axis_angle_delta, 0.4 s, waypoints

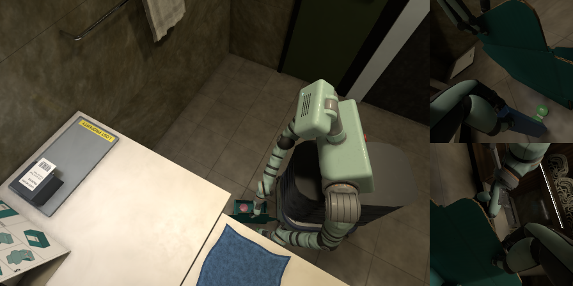R 410 132 252, 34 6 -94, 0 100 6, 0, tips 12 35 104, 18 44 105, 2 45 105. L 332 226 160, -12 -5 -99, -98 19 11, 10, tips 13 -27 104, 17 -49 105, 3 -49 105. Base. Camera 561 510 1757, 7 -49 -87, -100 -9 -2

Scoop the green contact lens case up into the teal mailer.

right position: 0.0 0.0 0.0; thumb: 0.4 2.6 -1.4; index: -0.2 -1.9 -1.0; middle: 0.1 -0.8 -0.4
left position: -0.4 0.1 -2.1; rotation: 0.70 0.67 0.24 0.7; gripper: 0.0; thumb: 0.1 -1.8 -0.6; index: 0.0 1.2 -0.5; middle: 0.0 0.6 -0.2
base: 0.0 0.0 0.0
